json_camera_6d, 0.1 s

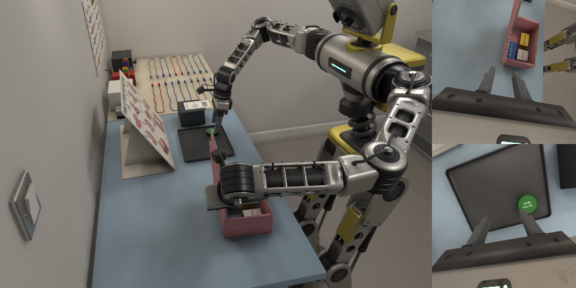R -1 -79 1472, -18 85 49, -14 -51 84, 66. L 29 145 879, -5 35 93, 99 -12 10, 37. Base. Camera 789, -3 -85 -52
{"right": {"position": [-0.001, -0.079, 1.472], "rotation": [-0.973, -0.081, -0.216, -0.145, -0.515, 0.845], "gripper": 0.066}, "left": {"position": [0.029, 0.145, 0.879], "rotation": [-0.144, -0.928, 0.344, 0.988, -0.118, 0.096], "gripper": 0.037}, "base": [0.000, 0.000, 0.000]}

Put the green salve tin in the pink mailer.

{"right": {"position": [-0.013, -0.100, 1.516], "rotation": [-0.971, -0.090, -0.221, -0.145, -0.514, 0.846], "gripper": 0.066}, "left": {"position": [0.029, 0.145, 0.878], "rotation": [-0.145, -0.927, 0.345, 0.988, -0.119, 0.096], "gripper": 0.037}, "base": [0.000, 0.000, 0.000]}
